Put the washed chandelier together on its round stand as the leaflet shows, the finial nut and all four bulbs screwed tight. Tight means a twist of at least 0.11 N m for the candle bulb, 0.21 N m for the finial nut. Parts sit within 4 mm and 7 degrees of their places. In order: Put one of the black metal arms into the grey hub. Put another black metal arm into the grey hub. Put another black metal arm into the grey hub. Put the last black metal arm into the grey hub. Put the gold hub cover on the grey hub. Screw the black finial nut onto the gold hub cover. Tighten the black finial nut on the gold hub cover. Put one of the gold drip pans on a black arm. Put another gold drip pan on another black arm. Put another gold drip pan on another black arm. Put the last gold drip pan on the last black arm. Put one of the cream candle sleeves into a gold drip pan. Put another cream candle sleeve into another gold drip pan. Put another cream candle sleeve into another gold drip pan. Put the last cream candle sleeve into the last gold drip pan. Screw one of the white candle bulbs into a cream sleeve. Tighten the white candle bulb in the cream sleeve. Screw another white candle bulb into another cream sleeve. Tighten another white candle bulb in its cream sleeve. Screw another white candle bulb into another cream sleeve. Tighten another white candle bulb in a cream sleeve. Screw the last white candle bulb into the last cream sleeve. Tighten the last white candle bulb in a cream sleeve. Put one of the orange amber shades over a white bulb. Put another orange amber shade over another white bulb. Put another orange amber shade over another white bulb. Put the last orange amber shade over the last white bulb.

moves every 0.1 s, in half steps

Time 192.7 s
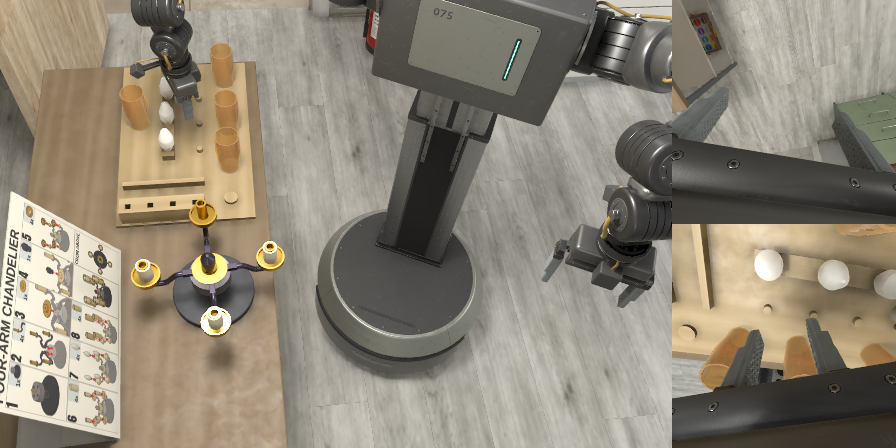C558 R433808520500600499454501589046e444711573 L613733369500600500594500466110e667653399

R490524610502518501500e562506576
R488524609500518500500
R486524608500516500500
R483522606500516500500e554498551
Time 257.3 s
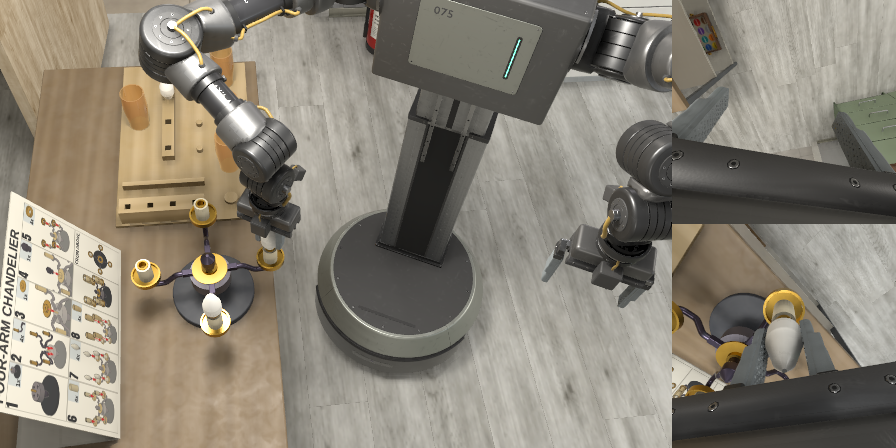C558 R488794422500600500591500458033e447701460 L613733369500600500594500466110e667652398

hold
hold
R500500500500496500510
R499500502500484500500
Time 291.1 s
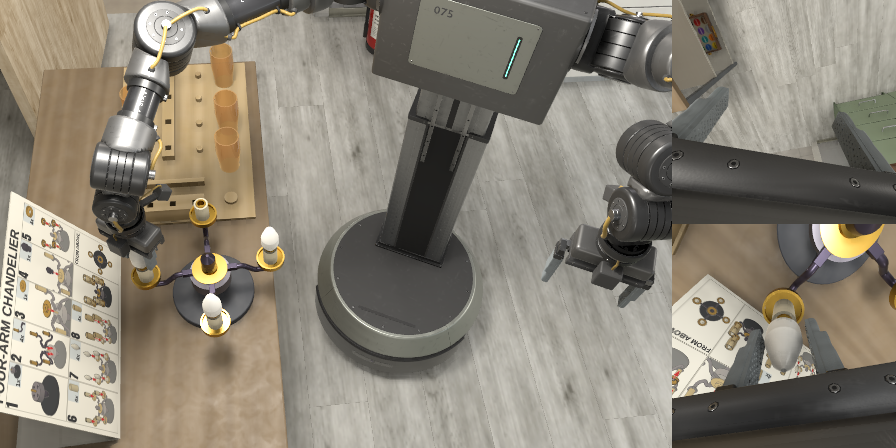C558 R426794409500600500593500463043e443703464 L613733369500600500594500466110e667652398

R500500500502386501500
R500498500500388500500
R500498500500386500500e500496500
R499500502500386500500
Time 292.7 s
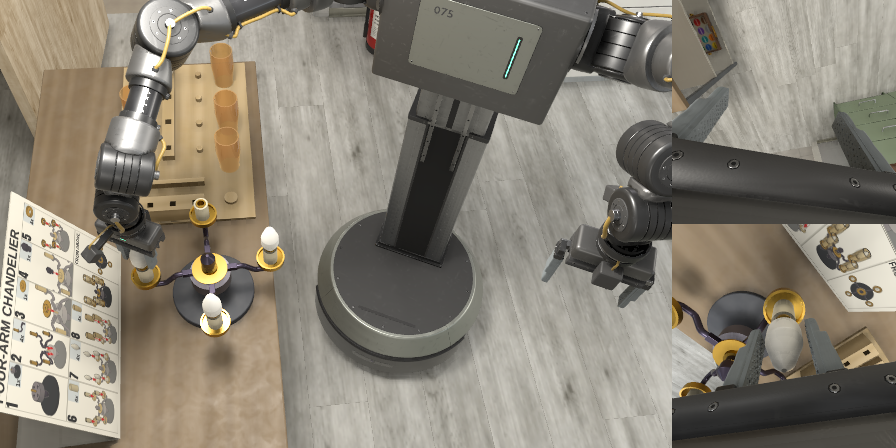C558 R426794409500600500404500526043e444700463 L613733368500600500594500466110e667652398

R500498500500386500500e497500503
R500500500500386500500e500500500
R500500500500386500500e500498500
R502500501500386500500e499502502
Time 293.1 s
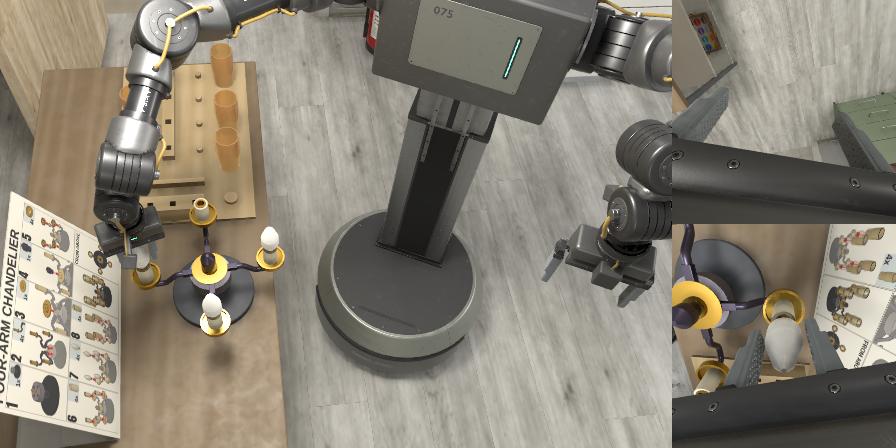C558 R426794409500600500415499448043e444700463 L613733369500600500594500466110e667652398

R502500501500386500500
R500500500500394500485
R500498500500436500500
R500498500500488500500
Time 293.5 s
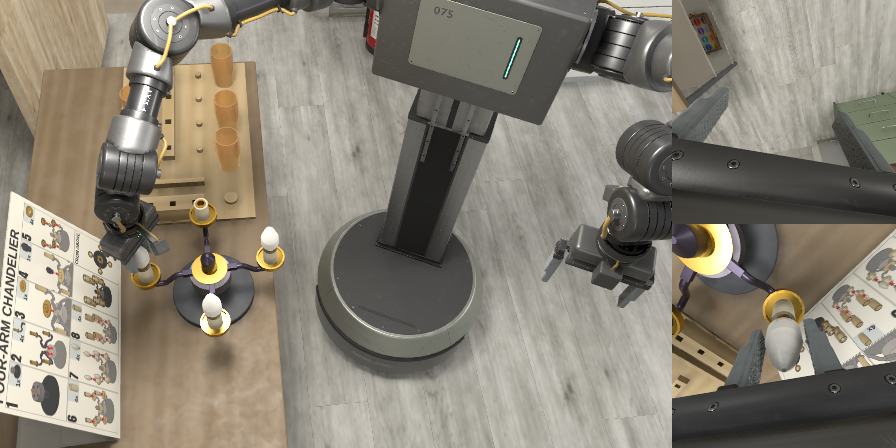C558 R426793409500600500458499409035e444698463 L613733369500600500594500466110e667652398

R500500500500548500500
R500500500500590500500
R500500500500612500500
R499502502500616500500
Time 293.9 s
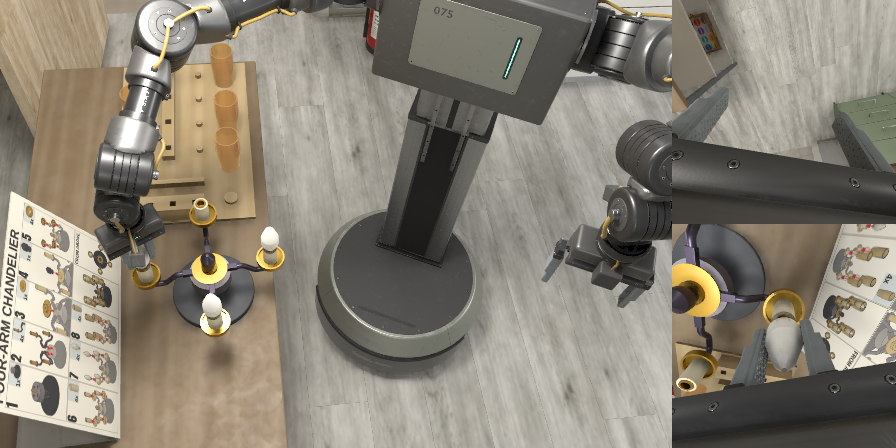C558 R426794409499600500413499451034e444701464 L613733369500600500594500466110e667652398

R499502502500618500500
R501500503500618500500
R502500501500616500500
R502502501500616500500e499506497
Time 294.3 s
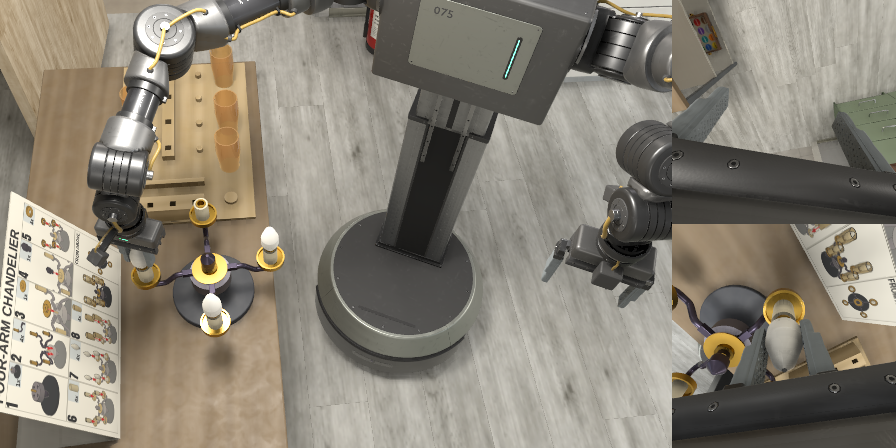C558 R426794409499600500405499532034e443705465 L613733368500600500594500466110e667652398

R502502501499616497500e498498499
R502500501500618500500
R502500501500616500500e498504499
R502502501500618500500e501496498
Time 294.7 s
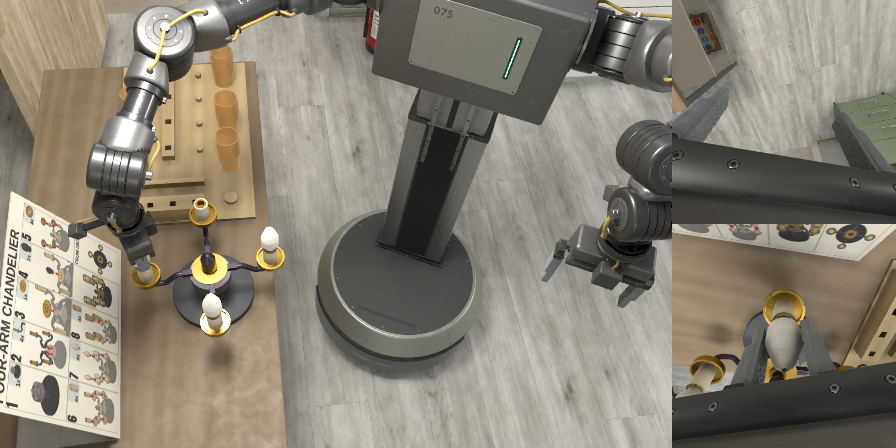C558 R426794409499600500460500592033e443706465 L613733368500600500594500466110e667652398

R503502499498618499500
R503502499500616500500e502500496
R503502499500616500500
R503502499500616500500e501500498
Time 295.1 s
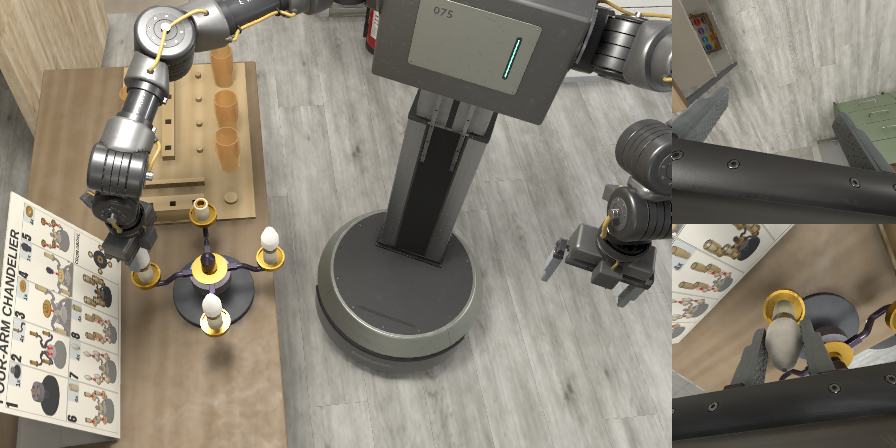C558 R426794409499600500541500591034e444706464 L613733369500600500594500466110e667652398

R500502500498618499500e497498503
R500502500498616499500
R501502498500616500500e499500497
R501502498500616500500e500496500 Le500502500
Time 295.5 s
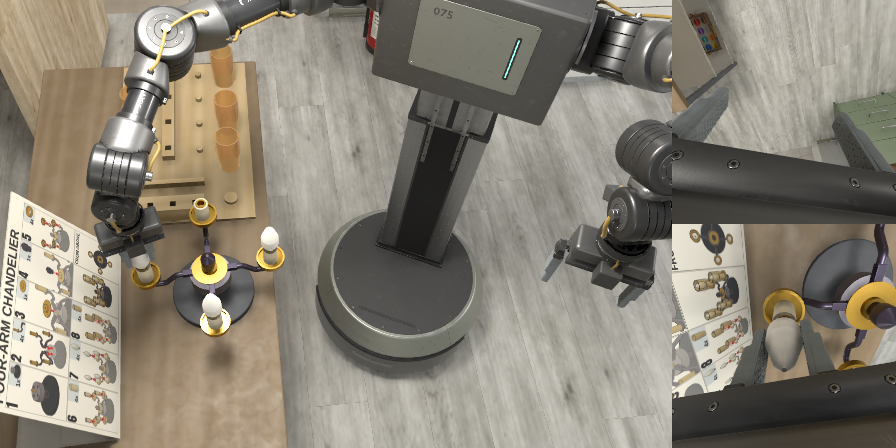C558 R426794409500600500595500531034e443706464 L613733369500600500594500466110e667653399

R503500499500616500500
R500500500500618500500e499500502
R500502500498618499500e498500504
R500500500500618500500e500498500
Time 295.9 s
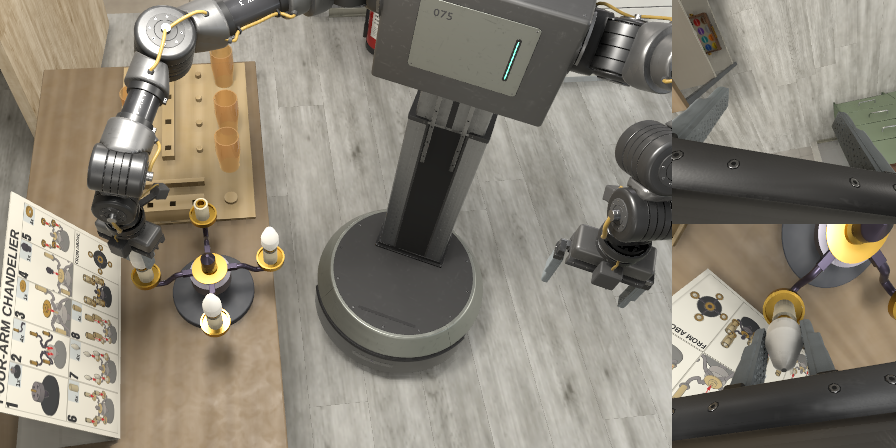C558 R426794409500600500587500451033e443706464 L613732368500600500594500466110e667653399

R500500500500616500500
R500502500500618500500
R500500500500616500500
R500500500500610500500
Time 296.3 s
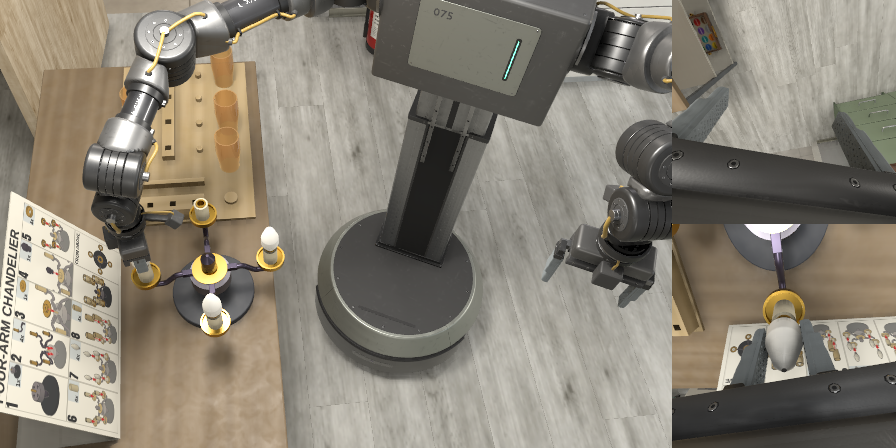C558 R426794409500600500522500402033e443709464 L613733368500600500594500466110e667653399

R499500502500570500500
R499500502500528500500
hold
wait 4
R499502502
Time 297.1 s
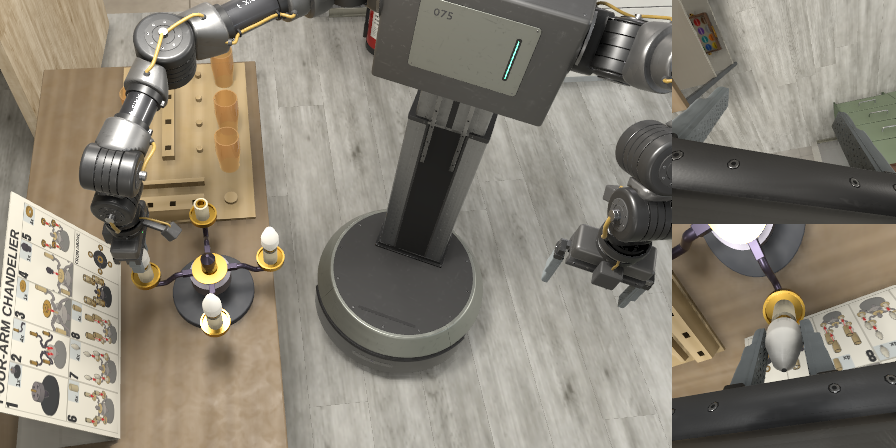C558 R426794409500600500501500400033e443710465 L613733368500600500594500466110e667653399

hold
hold
R499502502500496500510
R499502502500486500500
R500500500500452500500e501488498
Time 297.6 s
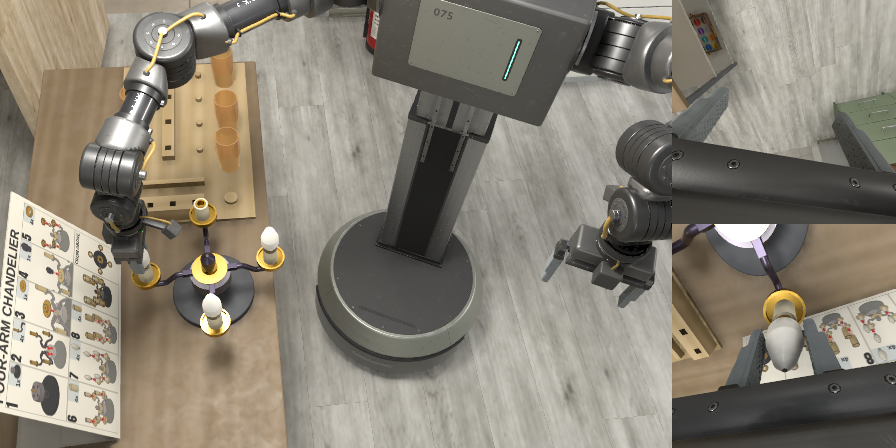C558 R426795410500600500508500400044e443710465 L613733369500600500594500466110e667653399

R500500500500418500500
R500498500500398500500
R502500501500396500500e501480498
R501498498500394500500
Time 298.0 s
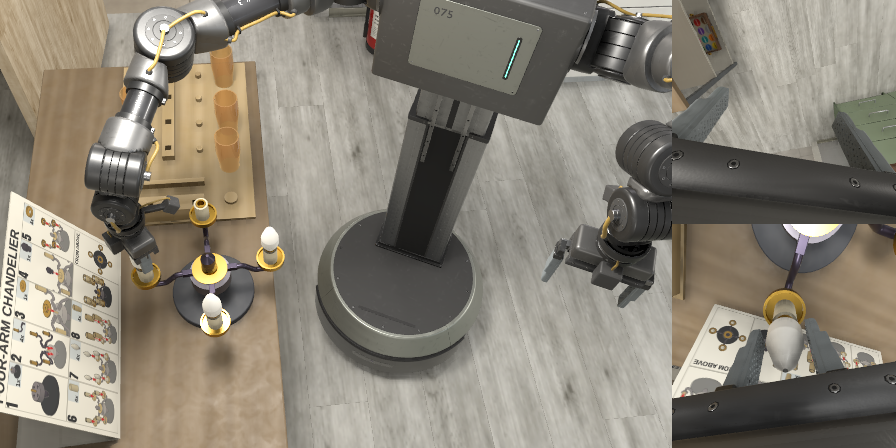C558 R426795410500600500571500429043e443707465 L613733369500600500594500466110e667653398

R500500500500394500500
R500500500500396500500
R500498500500396500500
R500498500499396502500
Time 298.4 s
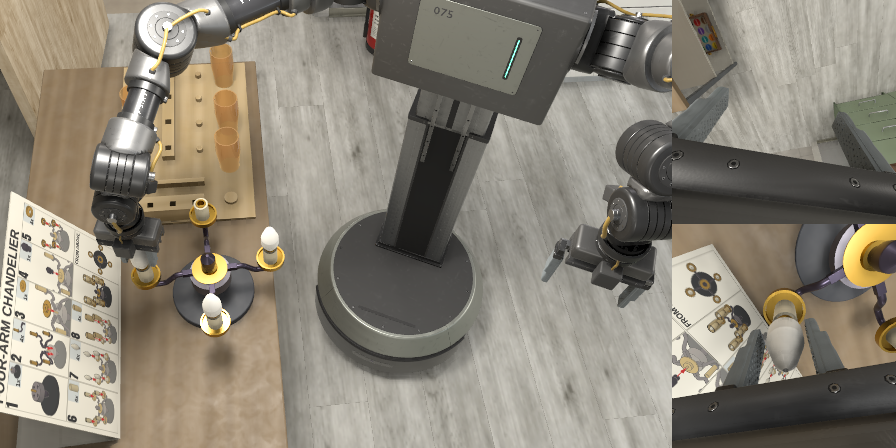C558 R426794409500600500600500497043e444703464 L613733369500600500594500466110e667652398

R502500501500396500500
R500500500500396500500
R500500500500394500500
R500500500500396500500e501492498
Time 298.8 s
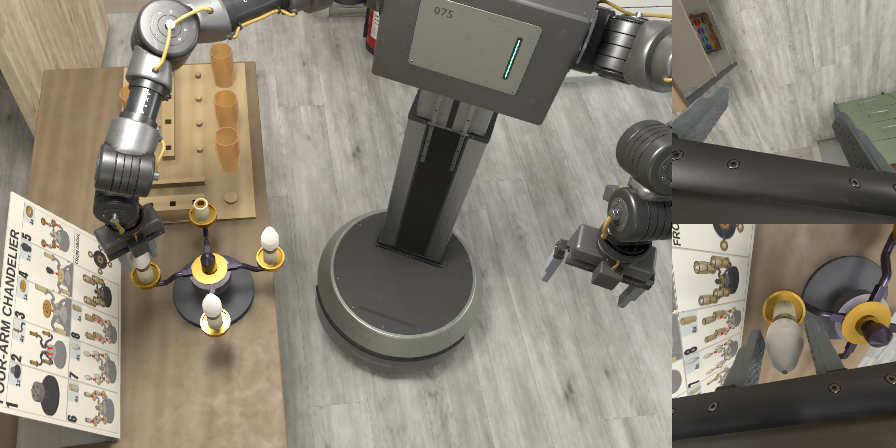C558 R426795409500600500575500566043e444700464 L613733368500600500594500466110e667652398

R500498500500404500485e497502501
R499500502500442500500
R500500500500488500500
R500500500500542500500
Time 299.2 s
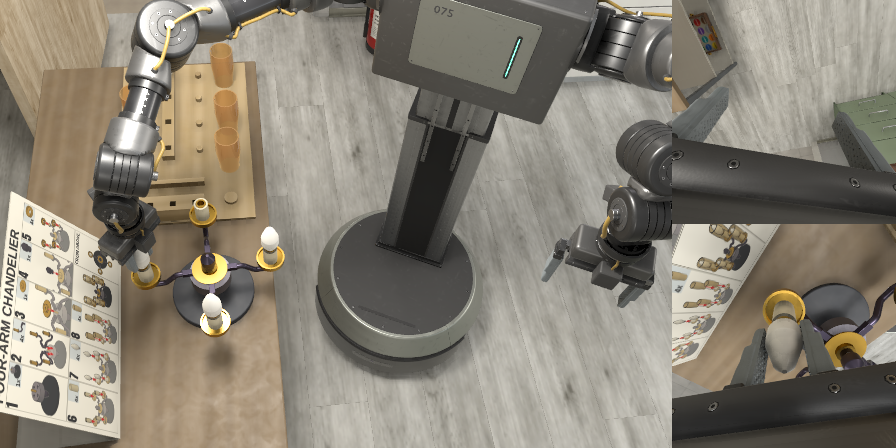C558 R426794409500600500552500585034e444701464 L613733369500600500594500466110e667652398

R500500500500582500500
R500500500500600500500
R500500500500604500500
R501500498500602500500
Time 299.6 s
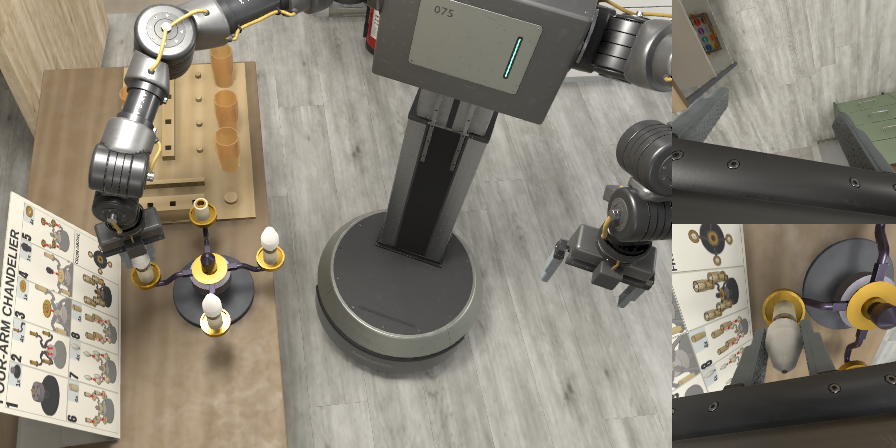C558 R426794409500600500595500531034e443705464 L613733369500600500594500466110e667652398

R501500498500602500500e499506497
R501500498500602500500
R501500498499602502500e499502502
R501500498500602500500e501498498
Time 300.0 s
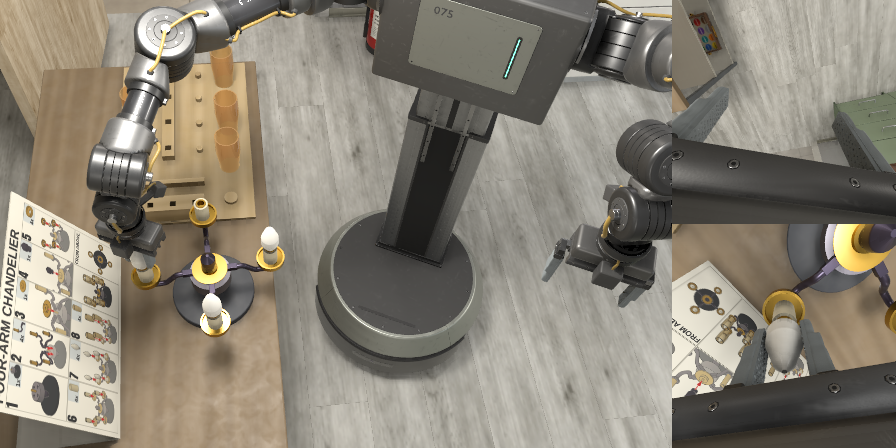C558 R426795409500600500592500461034e443706464 L613732369500600500594500466110e667652398

R499500497500596500500e502496496
R499500497500564500500 Le500500500
R500500500500526500500
R503500499
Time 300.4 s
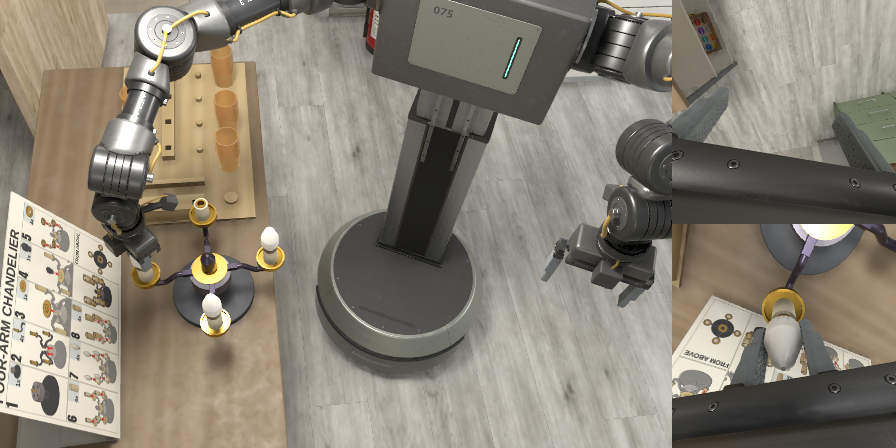C558 R426795409500600500572501431034e444705464 L613732369500600500594500466110e667652398

hold
R503500499500502500515
hold
hold
hold
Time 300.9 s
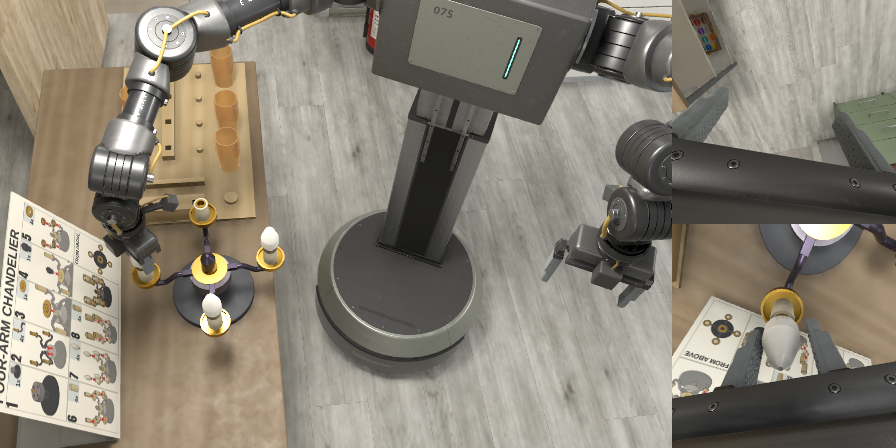C558 R426795409500600500572501430049e444705464 L613733369500600500594500466110e667652398

R500496500
R499470502
R501440503e493458510
R501412503e497430512
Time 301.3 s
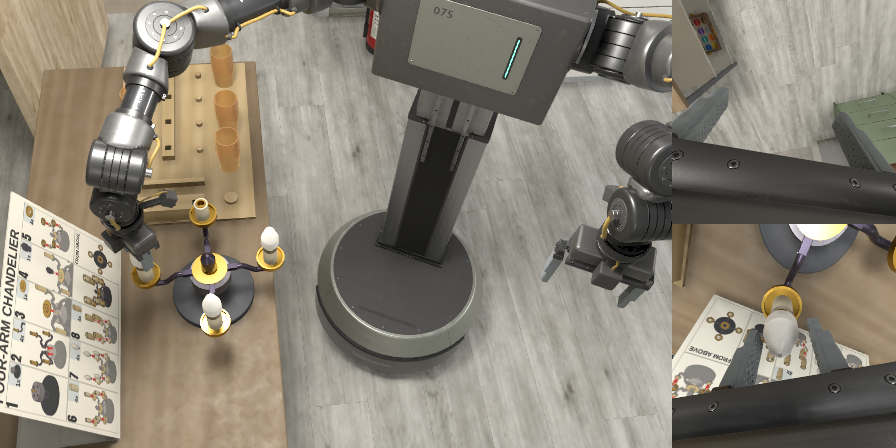C558 R426789409500600500571500430049e443702465 L613733368500600500594500466110e667652398

R504402511500498500503e495422520
R512422542500486500500e476438553
R518460576500470500500e459454587
R521502599501456498500e455474600
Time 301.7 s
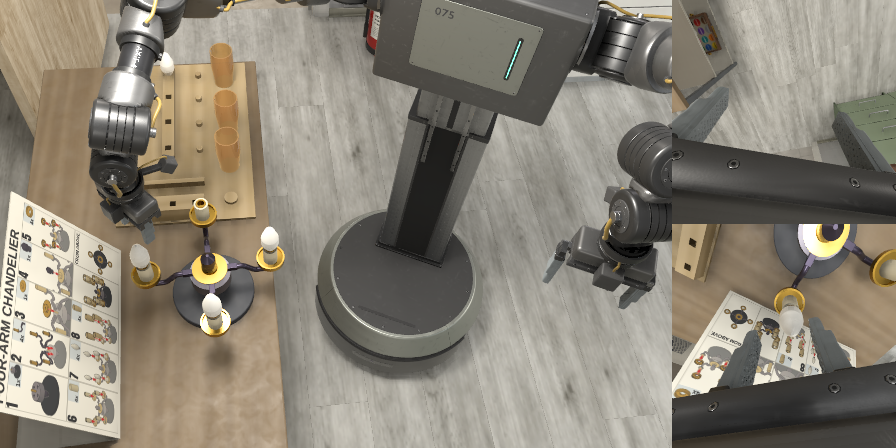C558 R428774417499600500578501438052e439688475 L614733368500600500594500466110e667653398

R522528607501450498500e458496597
R524540607501448498500e462514595
R525540606501446498500e465526596
R521536604500446500500
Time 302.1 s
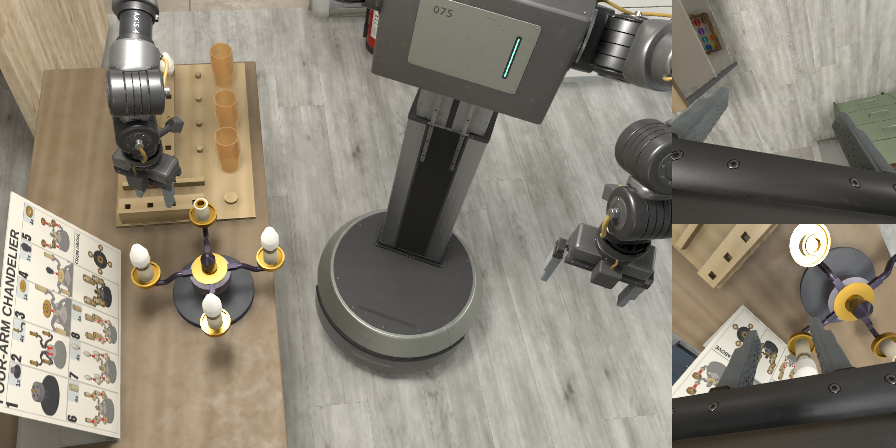C558 R433780438500600500595500470052e431690495 L613732369500600500594500466110e667652398

R518536607500446500500
R512534609500448500500
R508532609503448499500
R504530609503448499500
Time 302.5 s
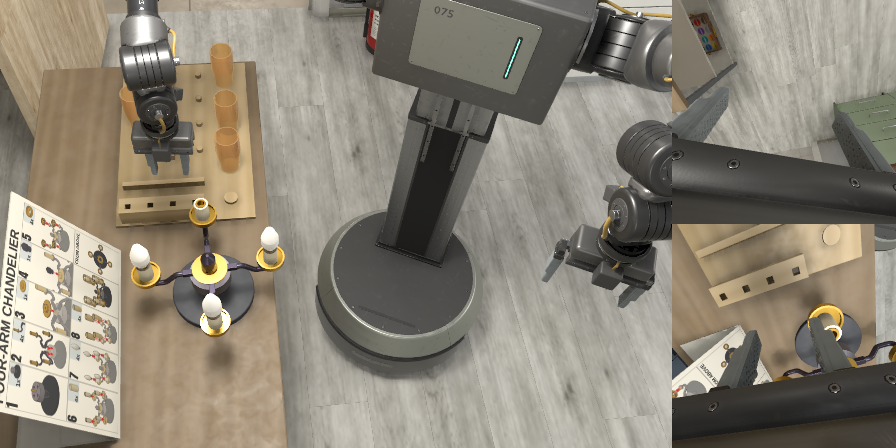C558 R436788461500600500600500508052e427696516 L613733369500600500594500466110e667652398

R501530610500448500500
R499530609500448500500
R496528610500448500500
R492526610500448500500
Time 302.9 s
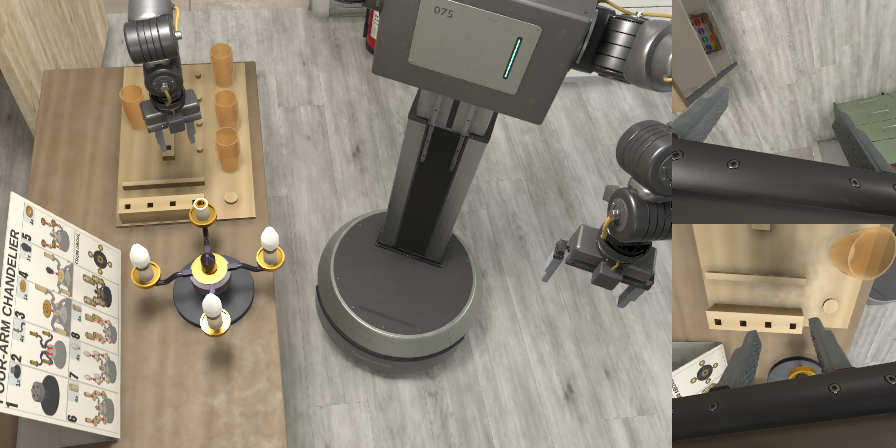C558 R435794483500600499590500544052e429705540 L613733368500600500594500466110e667652398

R492526610502448501500e536532610 Le500502500
R490526610502448501500e539510603
R489524611502448501500e543488598
R486520608500448500500e547476591
